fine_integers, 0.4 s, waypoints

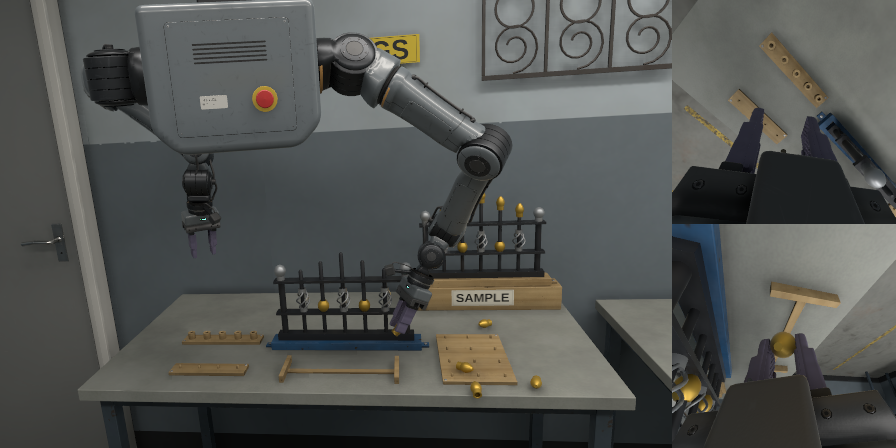R 133 -350 877, -3 46 -89, -98 -17 -5, 25. L 344 162 1074, 19 7 -98, 37 -93 0, 44. Base. Camera -1088 -66 1468, 97 -11 -24, -12 -99 -6
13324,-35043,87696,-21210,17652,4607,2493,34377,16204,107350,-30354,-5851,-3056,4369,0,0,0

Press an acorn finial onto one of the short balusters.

14995,-34392,93434,-26003,14950,1764,0,34356,16210,107355,-30349,-5849,-3058,4369,-16,3,1
